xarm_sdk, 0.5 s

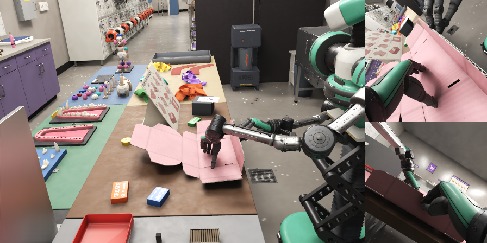R 468 -13 868, 82 21 -53, 52 9 85, 0, tips 15 41 124, 21 51 126, 4 48 124, -12 49 121, -28 53 110. L 594 66 820, 14 -2 -99, 1 100 -2, 95, tips 14 9 124, 20 -101 126, 4 -102 126, -13 -102 122, -28 -101 104. Base. Camera 662 1178 1476, 4 -92 -40, -100 -2 -5
right.set_servo_cartesian([468.0, -12.7, 868.3, 121.7, -1.9, 103.4])
right.set_gripper_position(0)
right.move_thumb(15.0, 40.8, 124.4)
right.move_index(21.2, 50.7, 125.7)
right.move_middle(4.3, 47.7, 124.0)
right.move_ring(-12.2, 49.0, 120.8)
right.move_little(-27.7, 53.0, 109.5)
left.set_servo_cartesian([594.1, 66.0, 820.1, -179.0, 8.1, 179.6])
left.set_gripper_position(844)
left.move_thumb(14.2, 8.7, 124.0)
left.move_index(20.1, -101.0, 125.7)
left.move_middle(4.0, -102.3, 125.5)
left.move_ring(-12.5, -101.9, 121.9)
left.move_little(-27.7, -101.1, 104.0)
base.move(0.0, 0.0, 0.0)

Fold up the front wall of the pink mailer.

right.set_servo_cartesian([510.8, 5.2, 857.3, 138.1, -1.3, 98.5])
right.move_thumb(14.9, 44.3, 122.8)
right.move_index(21.2, 48.3, 124.7)
right.move_middle(4.3, 49.2, 124.4)
right.move_ring(-12.6, 51.0, 121.6)
right.move_little(-27.6, 53.0, 109.5)
left.set_servo_cartesian([593.5, 67.1, 811.8, -179.2, 7.3, 179.5])
left.set_gripper_position(708)
left.move_thumb(15.4, -1.6, 126.4)
left.move_index(21.1, -97.0, 126.7)
left.move_middle(3.8, -99.3, 125.4)
left.move_ring(-12.5, -101.2, 122.0)
left.move_little(-27.6, -101.3, 104.0)
